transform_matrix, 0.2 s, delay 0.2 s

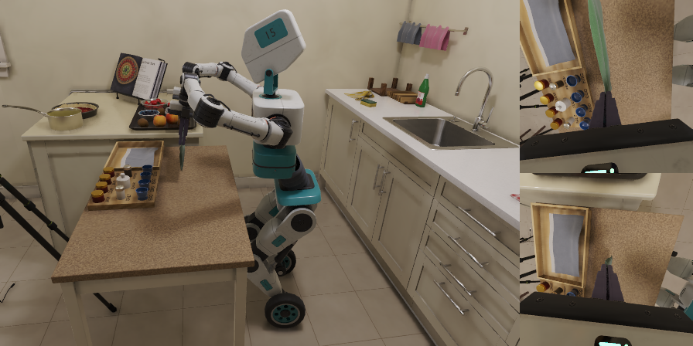R 472 -126 187, 17 2 -99, -98 -12 -17, 2. L 441 110 186, 16 3 -99, -98 -12 -16, 2. Base. Camera 179 1539 744, -5 -90 -44, -100 3 4
right matrix: 0.125 -0.978 0.168 0.472 -0.992 -0.123 0.023 -0.126 -0.002 -0.170 -0.985 0.187; gripper: 0.002
left matrix: 0.125 -0.979 0.161 0.441 -0.992 -0.122 0.026 0.110 -0.006 -0.163 -0.987 0.186; gripper: 0.002
base: 0.000 0.000 0.000

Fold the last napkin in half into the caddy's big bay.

right matrix: 0.135 -0.963 0.232 0.504 -0.991 -0.132 0.031 -0.182 0.001 -0.234 -0.972 0.190; gripper: 0.000
left matrix: 0.135 -0.963 0.232 0.472 -0.991 -0.131 0.031 0.054 0.000 -0.234 -0.972 0.189; gripper: 0.000
